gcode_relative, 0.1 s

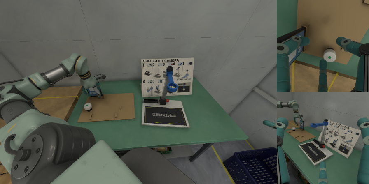R 536 -174 347, 8 99 9, 94 -4 -35, 142, tips 0 -82 147, 71 41 147, -71 41 147. L 289 609 138, 15 7 -99, -1 -100 -7, 63, tips 0 40 146, 34 -20 146, -35 -20 146. Base. Head 41 41. Camera 88 56 598, 57 49 -66, 65 -76 0

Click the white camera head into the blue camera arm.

T1 G91 G1 X-0.2 Y0.3 Z0.1
T2 G91 G1 X-14.8 Y5.3 Z-8.2 A-0.4 B1.6 C-1.4 S63.7
